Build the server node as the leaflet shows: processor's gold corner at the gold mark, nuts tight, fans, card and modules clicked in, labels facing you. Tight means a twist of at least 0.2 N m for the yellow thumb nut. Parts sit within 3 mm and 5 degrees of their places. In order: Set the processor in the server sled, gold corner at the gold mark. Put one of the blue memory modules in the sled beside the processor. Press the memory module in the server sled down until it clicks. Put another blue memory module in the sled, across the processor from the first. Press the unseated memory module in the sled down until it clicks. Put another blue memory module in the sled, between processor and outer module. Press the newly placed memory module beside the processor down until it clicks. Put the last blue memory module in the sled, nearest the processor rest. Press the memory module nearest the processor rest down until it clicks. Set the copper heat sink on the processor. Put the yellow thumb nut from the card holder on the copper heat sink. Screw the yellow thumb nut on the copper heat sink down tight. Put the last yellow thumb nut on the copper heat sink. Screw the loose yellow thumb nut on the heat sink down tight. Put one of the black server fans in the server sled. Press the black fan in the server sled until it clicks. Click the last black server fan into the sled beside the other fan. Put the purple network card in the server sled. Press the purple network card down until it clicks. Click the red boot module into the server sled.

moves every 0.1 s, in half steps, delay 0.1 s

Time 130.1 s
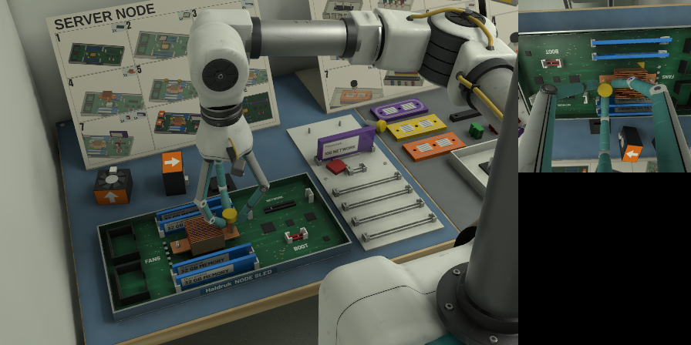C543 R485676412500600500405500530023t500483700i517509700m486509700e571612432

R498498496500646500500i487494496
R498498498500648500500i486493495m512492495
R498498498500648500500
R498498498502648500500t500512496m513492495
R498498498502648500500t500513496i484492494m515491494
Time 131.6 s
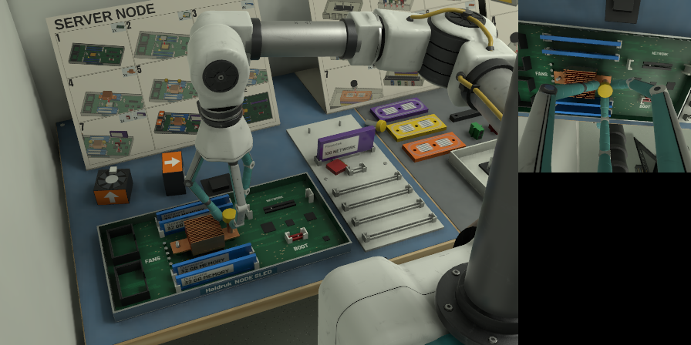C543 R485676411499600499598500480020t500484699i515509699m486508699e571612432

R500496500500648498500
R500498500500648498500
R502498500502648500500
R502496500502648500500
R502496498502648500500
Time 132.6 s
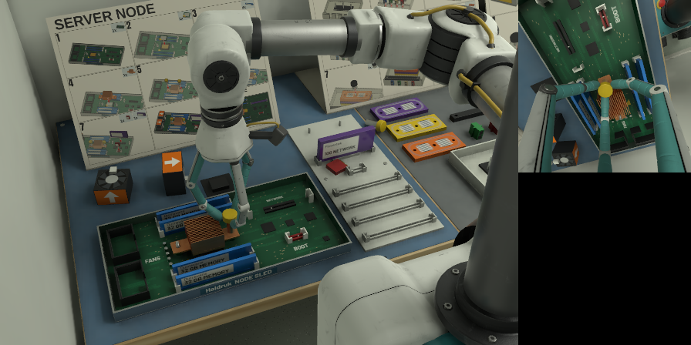C543 R485676412499600500438500422020t500484699i515509699m487509699e571611432

R500496496500560500500
hold
hold
Ri481490493
hold
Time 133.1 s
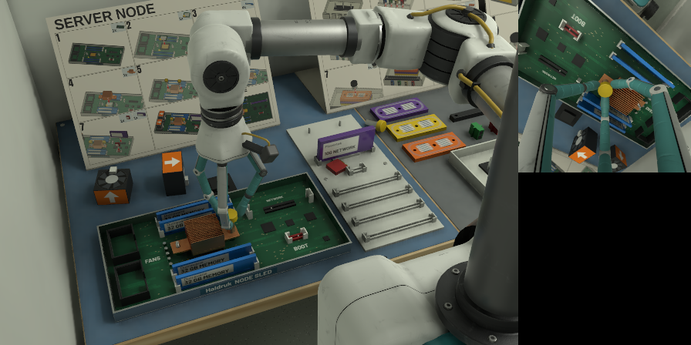C543 R485676412500600501409500458020t500484699i516509699m487509699e571611432

R500496498500490500500t500506498i491495497m509494497
R500496498500474500500t500501500i500499500m501500500
R500496498500446500500t500499500i501500500m499501500
R500498498500408500500t500498500i502500500
R498498496500378498500t500498500i502500500m499501500
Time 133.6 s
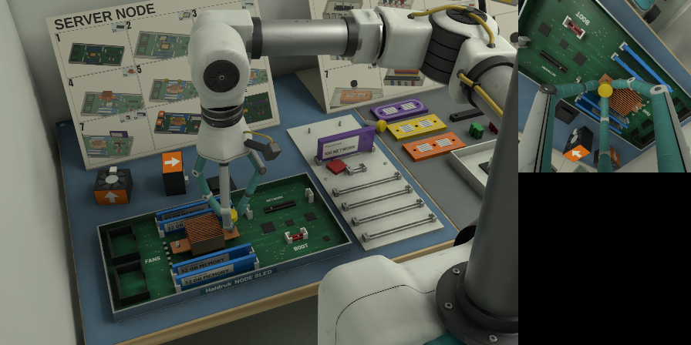C543 R485676412499600500415500447023t500483699i516510700m485509700e572611432

R498500496500360498500t500498500
R498498496500354500500
R500498498500352500500
R500498498500352500500
R500498498502352500500m499501500
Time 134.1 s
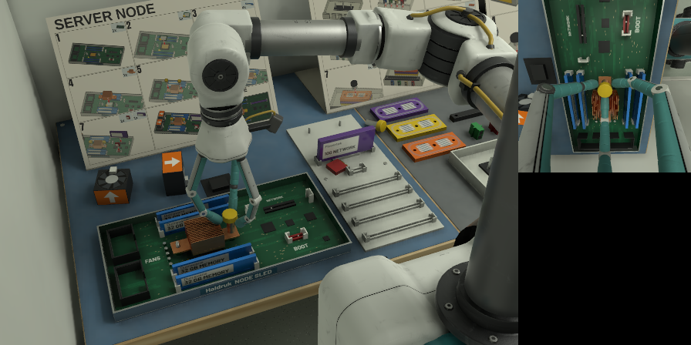C543 R485676412500600500490500401027t500481699i518510700m484510700e571612432

R498500498500352500500m499501499
R498498498500352500500
R498498498500352500500
R498498498500352502500t500499500
R500498496500352502500
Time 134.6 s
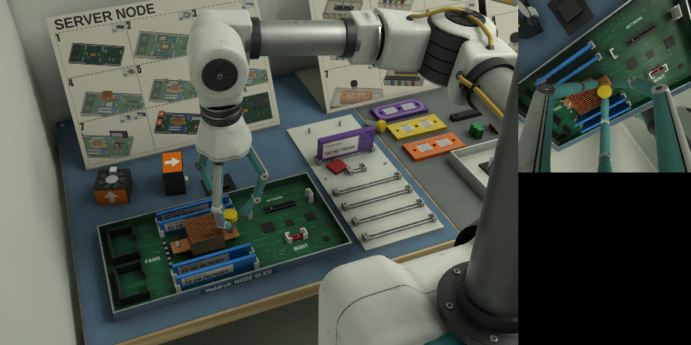C543 R485676412500600499580500439028t500481699i518510700m482511699e571612432

R500498498500352500500
R500498498500352500500
R498498498500352500500
R498498496500352500500
R498498496500350500500
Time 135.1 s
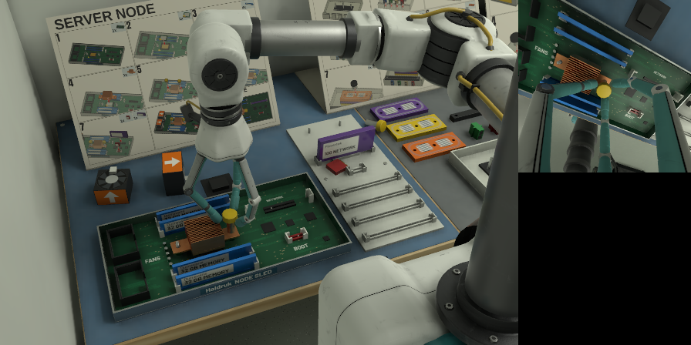C543 R485676412500600499593500536029t500480699i518510700m482511699e571612432

R498498496500350500500
R498498498500352500500
R500498498500352500500
R500498498500352500500
R500498498500352500500
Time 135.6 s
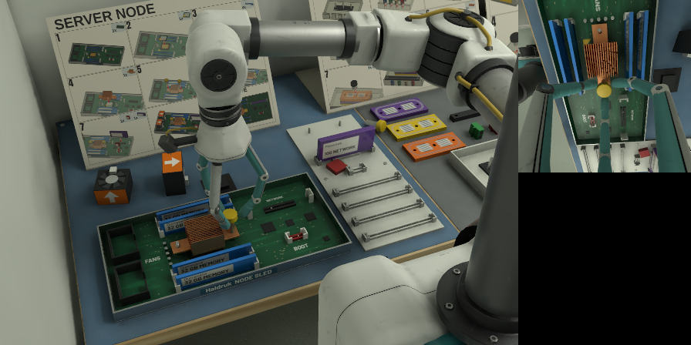C543 R485676412501600500517500599029t500480699i518510700m482511699e571612432

R500498498500352500500
R500498498500352500500
R498498496500352500500
R498498496500352500500
R498498496500352500500e506494502
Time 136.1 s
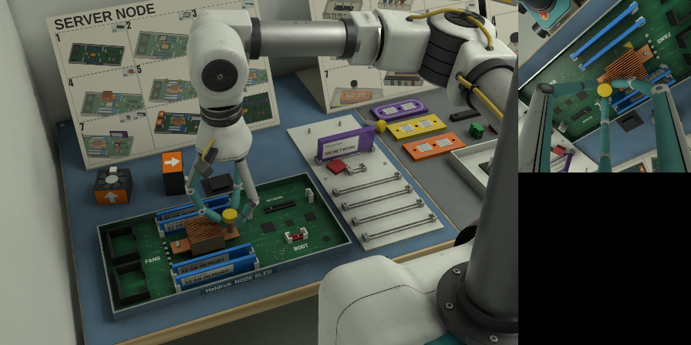C543 R485676412500600500425500566029t500480699i518510700m482511699e571612432

R498498496500388500500t500504500i495497500m503497500
R498498498500444500500e502486500
R498498498500514500500t500504501i495497500m503498501
R498498498500576500500t500501500i498499499m500501500
R498500498500616500500t500506498i492496497m506497498
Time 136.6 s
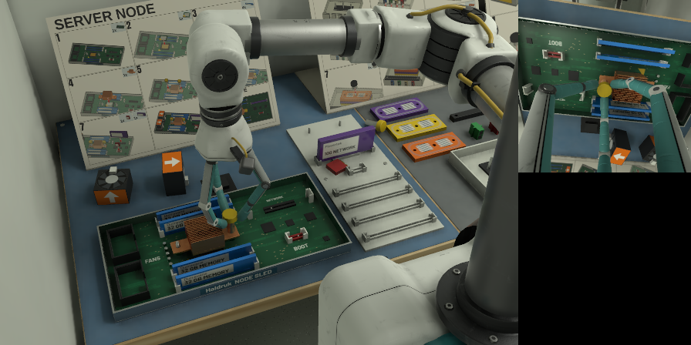C543 R485676412500600500400500509023t500482700i516509700m484509700e571611432

R498500498500638500500t500511496i485493495m513492495
R498498498500644500500t500510496i486494495m511492495
R498498498500646500500i485494495m511492496
R498498498500648500500t500510497i486495495
R498498498500648498500m511492496
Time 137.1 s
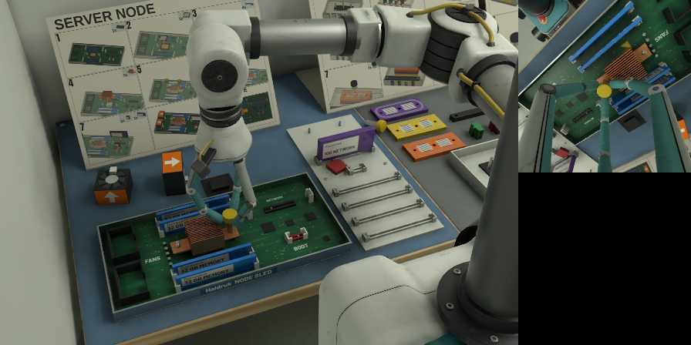C543 R485676411500600500443500582021t500483699i515507699m486509699e571610432

R500498498500648498500t500509497i487496496m510492496
R500498498500648500500
R500498498500648500500e502492500
R500498498500648500500
R498498498500648500500
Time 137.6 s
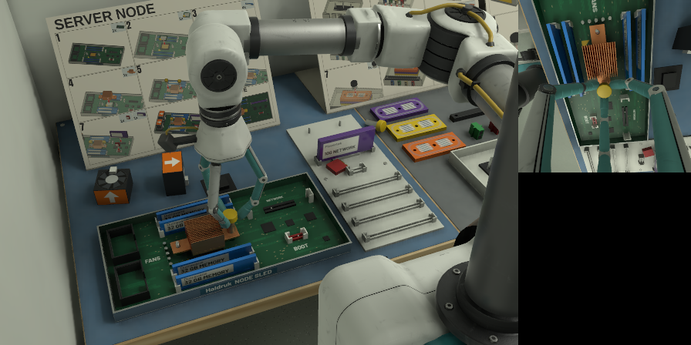C543 R485676412500600500541500591021t500483699i514508699m485508699e571610432

R500498498500648500500
R500498498500648500500
R500496496500648500500
R498496496500648498500
R498496496500648498500
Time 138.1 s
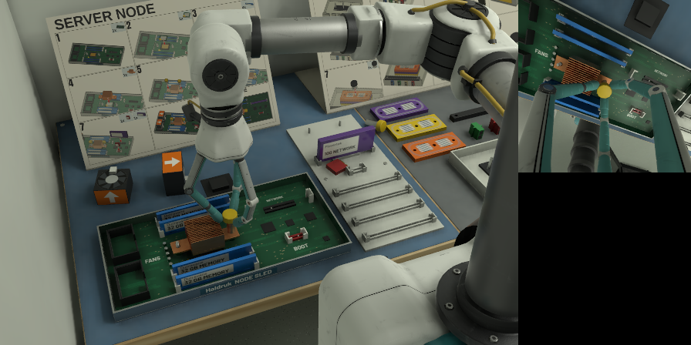C543 R485676412500600499599500513021t500483699i514508699m485508699e572609432

R498498496500648500500
R498498496502648500500
R498496498502648500500t500509498i486493495m513491495
R498496498500648500500t500511497i484492494m515490494
R498496498500648500500
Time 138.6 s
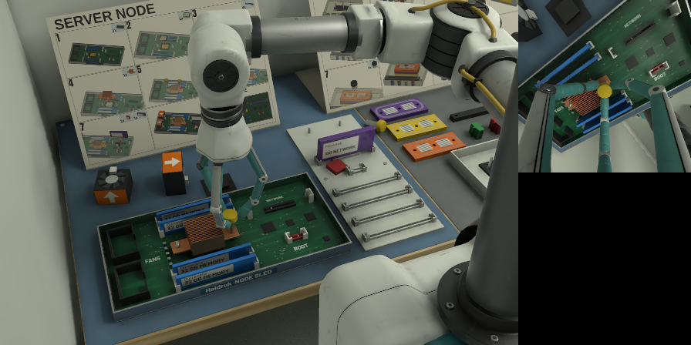C543 R485676412500600500563500422021t500484699i514508699m485509699e571608432

R498496498500648500500t500512496i482491493m517488493
R498496498500648500500e502490500
R496496498500648500500
R498496498500648500500i482492493
R498498498500648500500
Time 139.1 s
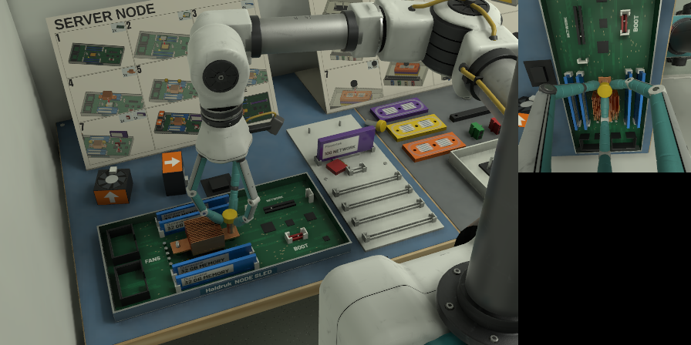C543 R485676412500600500467500406020t500484699i514508699m486509699e571607432

R498496498500622500500
R498496498500580500500
hold
hold
hold
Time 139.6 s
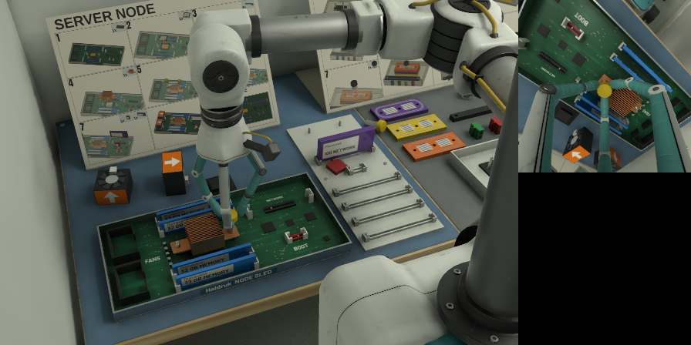C543 R485677411500600500412500453020t500484699i514508699m486508699e571606432

hold
Re502494500
Ri481493493m516488493e504468498
Re502434492
Re501414488
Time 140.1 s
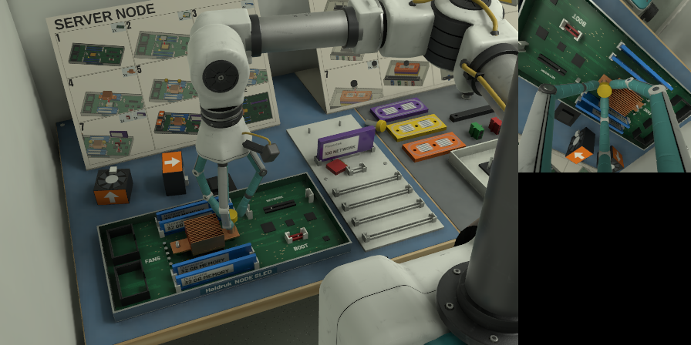C543 R485677411500600500411500455020t500484699i514508699m486508699e572605432

Re497404482
Re497404478
hold
Rt500511497i484494495m514490495e488408469
R498496500500486500500t500504499i493498498m506496498
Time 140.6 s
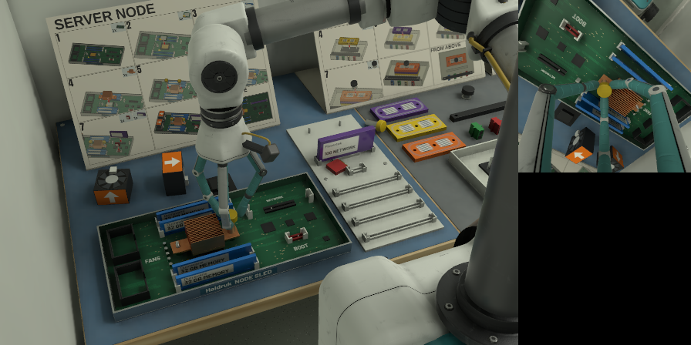C543 R485677411500600500411500455020t500483699i514508699m485508699e571587429

R498496500502470500500t500499500i501500500m500501500
R498498500500434500500i501500500m499501500e504496500
R498498500500398500500t500499500i502501500m499501500
R500498498500372500500t500499500m498501500
R500498498500360500500m499501500
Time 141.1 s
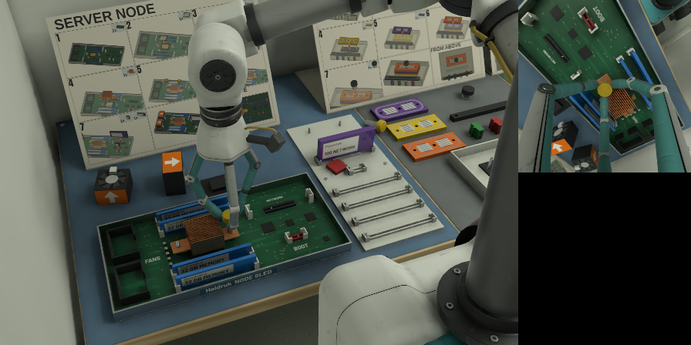C543 R485676412500600500434500425025t500481699i517510700m484509699e570580426

R500498498500354500500
R500498498500352500500
R500500496502352500500
R498498496502352500500i501500500
R498500496500354500500e504526508
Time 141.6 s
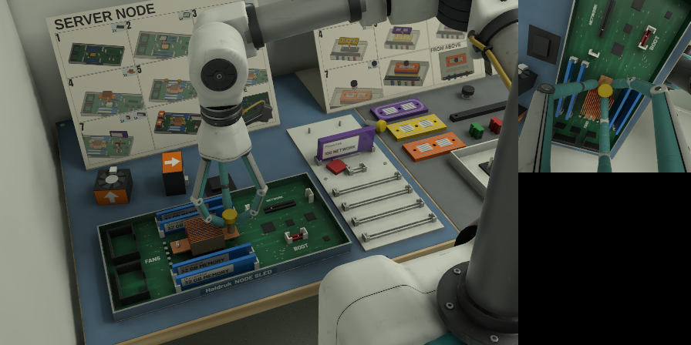C543 R485676412500600500528500404026t500480699i517510700m483510699e571586428

R498498498500354500500m499500500
R500498498500354500500t500499500
R500498498500352500500m499501500
R500498498500352500500
R498498498500352500500
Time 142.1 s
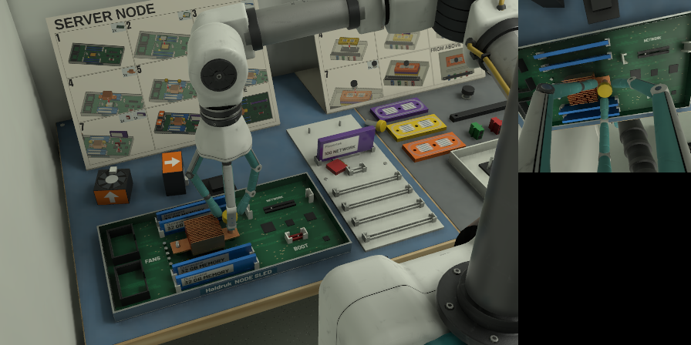C543 R485676412500600499596500474028t500480699i518510700m482510699e571591430

R498498498500352500500e500518504
R498498498500352500500
R500498498500352500500
R498498496500352500500
R500498496500354500500
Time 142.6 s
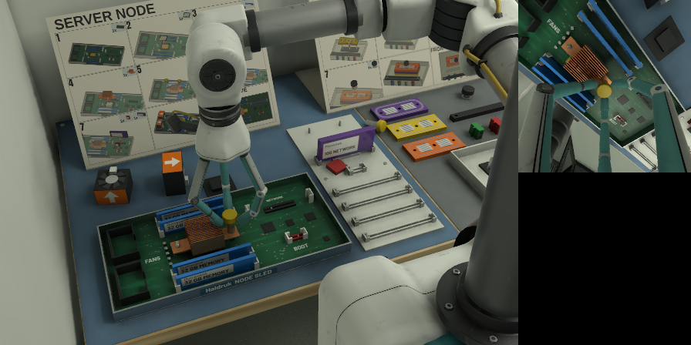C543 R485676412501600500573500569028t500480699i518510700m482511699e571595430

R500500496500354500500e504518504
R498498498500352500500
R498498498500352500500
R498498498500352500500
R500500498500352500500e502512502
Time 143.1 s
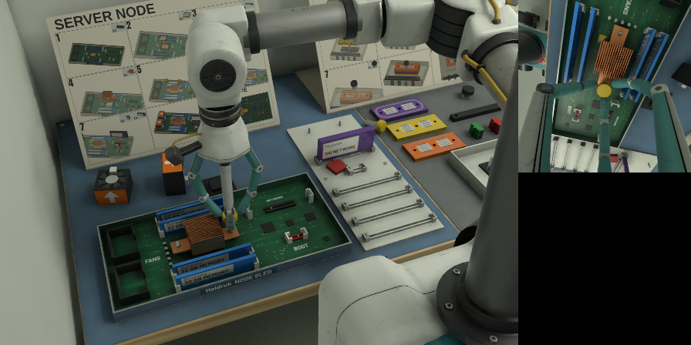C543 R485676412501600500480500598028t500480699i518510700m482511699e571599431

R500498498500352500500
R500498498500356500500
R498498496500382500500
R498498496500418500500
R498498496500448500500
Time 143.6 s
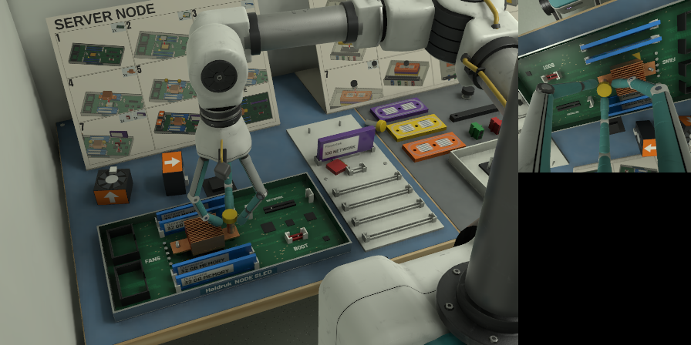C543 R485676412500600500409500541028t500480699i518510700m482511699e571601431

R500498496500462500500
R500498498500468500500
R500498498500470500500
R498498498500470500500
R498498498500470500500
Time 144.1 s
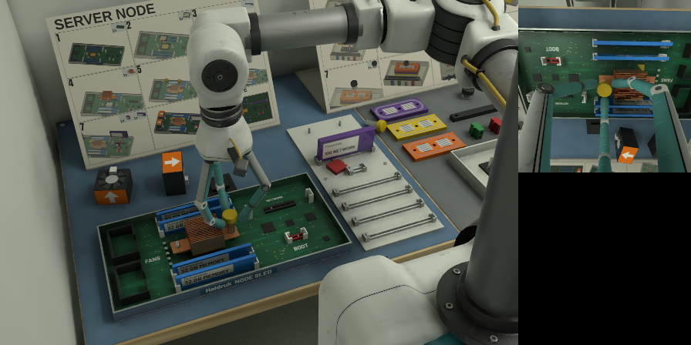C543 R485676412500600500401500515028t500480699i518510700m482511699e571602432

R498498492502470500500e492556502
R500498494502478500500t500502500i497498500m502499500e490622503
R500500498500496500500t500505500i495497500m504498500
R498500504500526500500i495497500
R498498504500568500500t500499500i495497500m499500500
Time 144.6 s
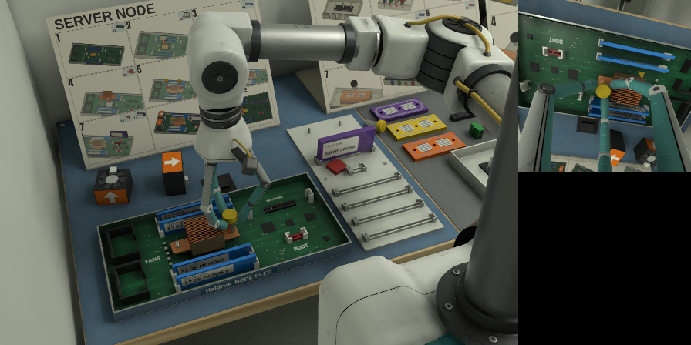C543 R485676411500600500400500501023t500481700i515508700m484510700e570615432

R496498500502606498500t500503499i493497498m503497499
R498500500500632498500t500509497i486495495m510494496
R498500500500642498500t500515495i480493492m517490494
R500500498500646500500i481493493m514492495
R498498498502648500500t500515495i480492492m515491494
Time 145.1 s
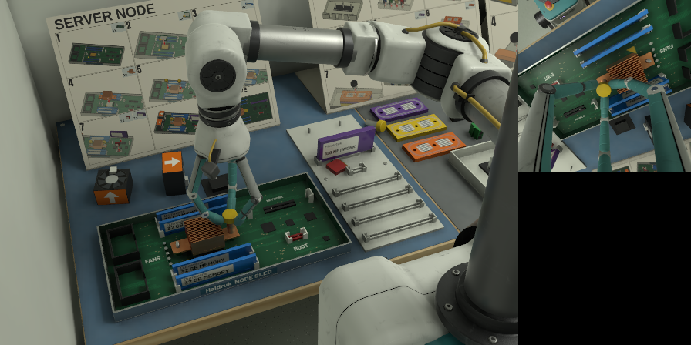C543 R485676412500600500428501570020t500482699i514507700m486508699e570618432

R498498498502648500500t500514496
R498498498500648500500t500512497i483493494m512492496
R498498498500648500500t500509498i487495495m510494497
R498498498500648500500m511493496e508478502
R498498498500648500500t500509497i487494495
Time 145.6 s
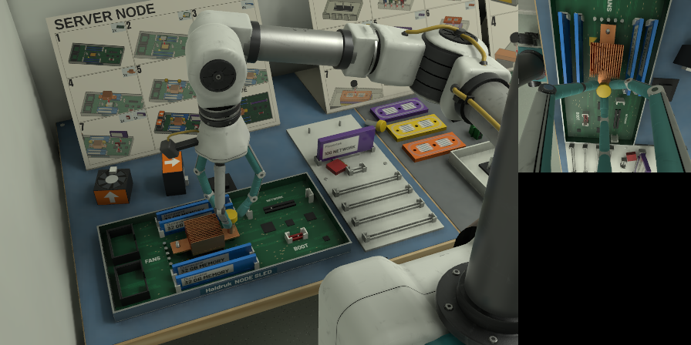C543 R485676412500600500522500598021t500483699i513508700m485508699e569620432

R498498498502648500500
R498498498500648500500t500510497i486492494m514492495e506490502
R498498498500648500500
R498498498500648500500t500510497i485491494m515491494
R498498498500648500500t500511497i483489493m517490494
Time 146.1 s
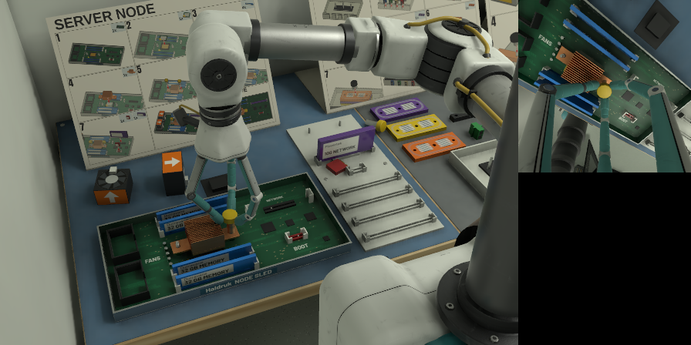C543 R485676412500600499595500532020t500484699i513508700m485509699e570616432

R498498498500648500500t500512496i482489492m518489493
R498498498502648500500
R498498498502648500500m517488493
R498498498502648500500
R496498498500648500500
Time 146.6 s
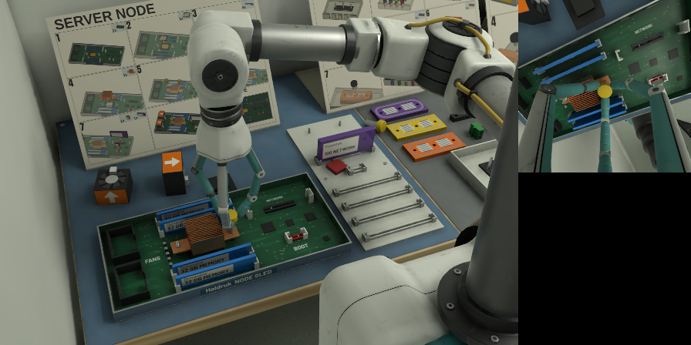C543 R485677412500600500577500436020t500484699i514509700m486510699e570616432

R496498498500648500500
R496498498500648500500
R496496498500648500500
R496496498500648500500
R496498498500648500500t500511497i479491492m514488494
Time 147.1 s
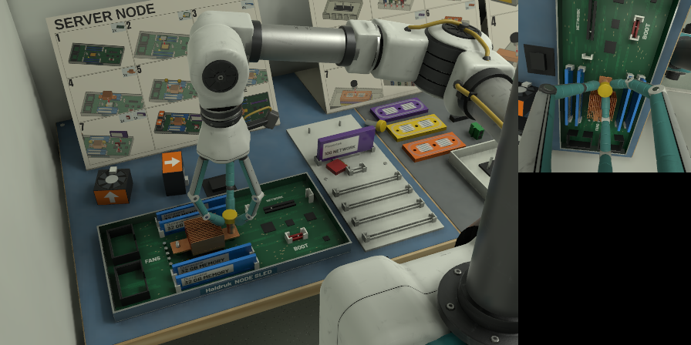C543 R485677412500600500486500401020t500484699i515508700m487510699e570617432

R498498498502648500500
R498498498502640500500
R496498500500602500500
R496498500500558500500
hold
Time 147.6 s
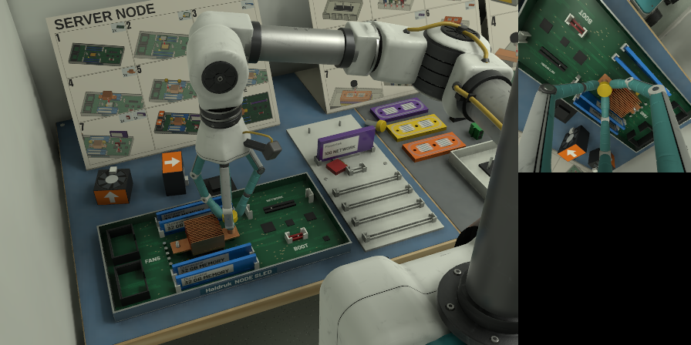C543 R485677412500600500413500450020t500483699i515508700m487509699e570618432

hold
Rt500512496i478492492
hold
Re506484502
Re510452503
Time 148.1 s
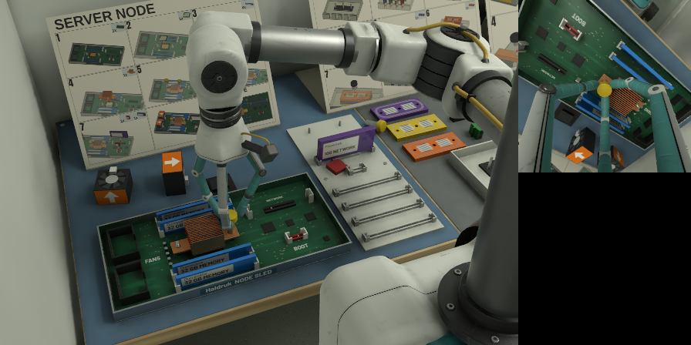C543 R485677411500600500411500455020t500483699i515508700m487509699e570618432

Re510420501
R498496500e514400499
Re510392493
Re505390488
Re501390482
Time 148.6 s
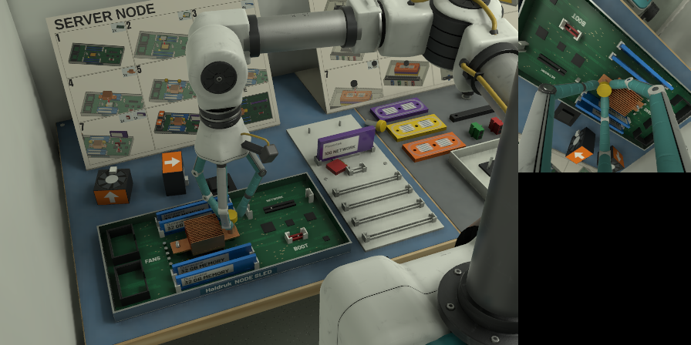C543 R485677411500600500411500455020t500483699i514507700m487508699e571604432

hold
hold
R498498500500484500500t500511497i480493493m512490495e488382461
R498498500500462500500t500505499i491497497m506495498
R498496500502426500500t500499500i501500500m500501500e497438480
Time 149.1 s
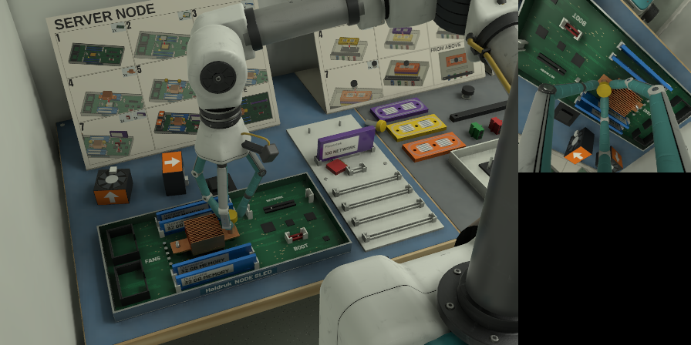C543 R485677411500600500412500452020t500483699i514508700m486508699e570588429

R498498502500392502500i502500500m500501500
R498498502498368500500t500499500i502500500m499502500
R500498500500356500500t500499500i501500500
R500498498500354500500
R500498498500352500500
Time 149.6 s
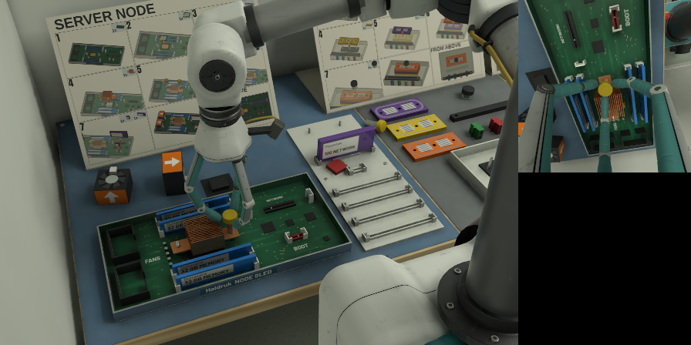C543 R485676412500600500471500404026t500480699i517510700m484509699e570583427

R500500498500352500500
R498498498502352500500t500501500i500498499
R498498496502352500500
R500498498500352500500i500499500
R500498496500352500500e502522506
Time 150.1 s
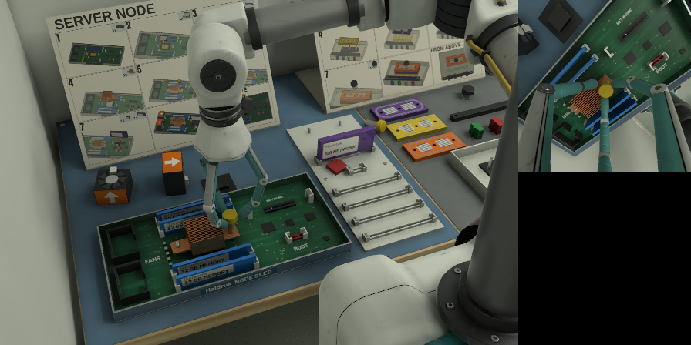C543 R485676412500600500567500425026t500481699i518509700m483510699e571589429

R500498498500354500500
R500498498500354500500i499501500
R498498498500352500500
R498498498500352500500m501501499
R498498498500352500500
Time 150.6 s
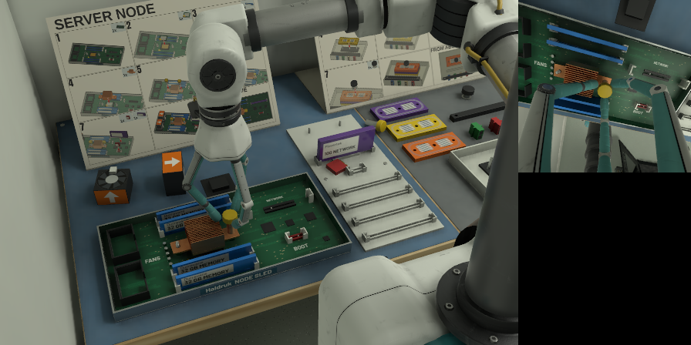C543 R485676412500600499598500518026t500481699i517510700m483510699e571594430

R498498498500352500500e502518504
R500498498500352500500
R500500498500352500500
R500500498500354500500m501499500
R498498496500354500500
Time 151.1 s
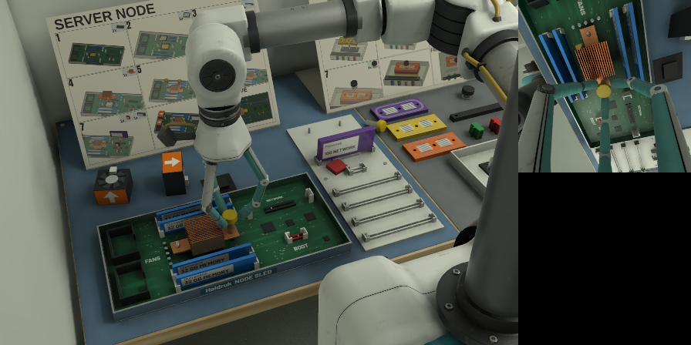C543 R485677412500600500536500593026t500481699i517510700m484511698e571597431

R498498496500352500500m500499500e502512502
R498498496500352500500t500500499
R498498498500352500500
R500498498500352500500
R500498498500358500500
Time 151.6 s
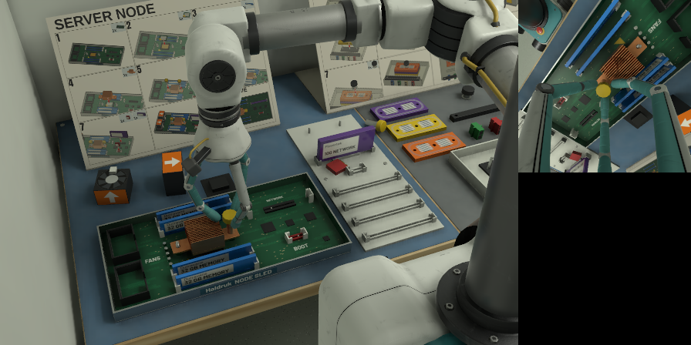C543 R485676412500600500440500580026t500480699i517510700m484510699e571600431

R500498498500388500500
R498498498500422500500t500501500
R498498498500450500500
R498498498500464500500
R500498498500468500500
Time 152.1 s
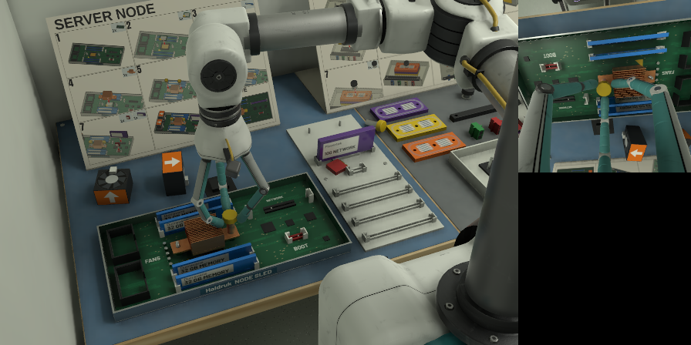C543 R485676412500600500404500527026t500480699i517510700m484510699e571602432

R500498498502468500500
R500498496502468500500e502490500
R498498492502468500500e496510500
R497498490502472500500t500499501i498499500m499500501e494588504
R498500496500488500500t500503501i494497500m502498501e492622502
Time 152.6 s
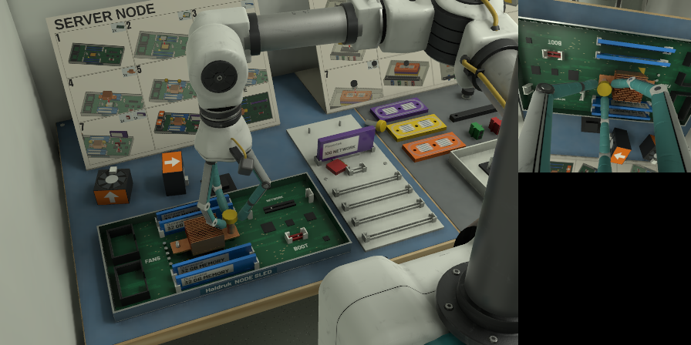C543 R485676412500600501400500505026t500480699i517510700m484510699e571602432

R500502502498514500500t500499501
R500500506500556500500i495497499m504498500
R498498502500596498500t500499499i498499499m505497500
R498500500502626498500t500504499i494497498m503498499e496516498
R498500500500640500500t500510497i487494495m509494496e500506500
